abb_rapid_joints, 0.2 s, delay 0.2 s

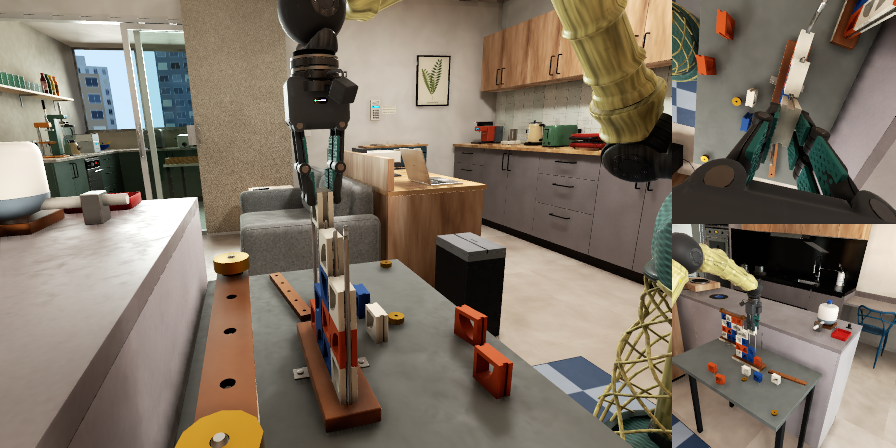R joints 141 7 -6 76 -1 -65 103, 865 -344 269, 0 1 -100, 94 -35 -1, 22. Torso joints 497. Base. Camera 1145 106 350, -55 -80 -24, -82 57 -3
MoveAbsJ [141.5,6.6,-5.6,76.3,-1.2,-65.0,102.8], vmax, fine, tool0;
g_MoveTo 21.7;
Set_torso [496.8];
Set_base [0.0,0.0,0.0];

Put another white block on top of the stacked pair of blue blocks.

MoveAbsJ [137.9,7.0,-5.3,79.4,-1.5,-58.3,102.9], vmax, fine, tool0;
g_MoveTo 12.8;
